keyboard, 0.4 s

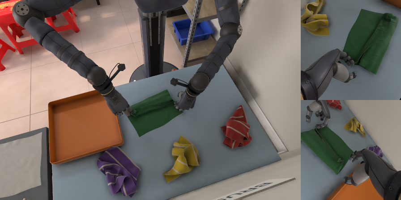R -150 745 341, -5 99 16, 66 16 -74, 60, tips 15 9 124, 23 84 125, 6 84 125, -10 40 66, -21 39 59. L 119 816 412, -16 81 56, 17 -53 83, 28, tips 15 -25 125, 24 -68 125, 6 -68 125, -10 -40 66, -22 -40 59. Base. Camera 847, -3 89 45, 100 3 0

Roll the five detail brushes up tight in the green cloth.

L> d32 r8 w6 k9 e7 j3 z12 thumb 0 5 0 index 0 -5 0 middle 0 -5 0
